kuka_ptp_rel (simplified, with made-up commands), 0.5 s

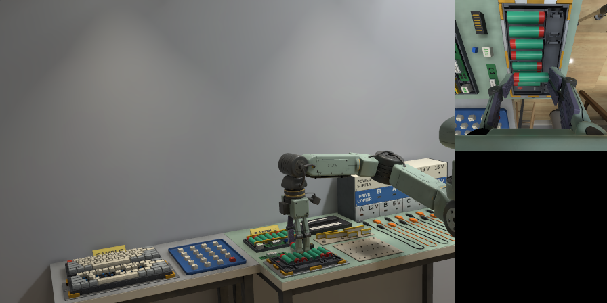R joints 18 101 -79 101 -76 98 -170, 634 273 871, -1 0 -100, -97 25 1, 64. Torso joints 562. Camera -548 1328 1453, 81 -56 -18, -58 -82 -6

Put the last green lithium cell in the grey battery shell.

PTP_REL {A1 -7.18, A2 -0.57, A3 -2.65, A4 -8.40, A5 -2.05, A6 -0.73, A7 -1.74}
GRIP(59.6)
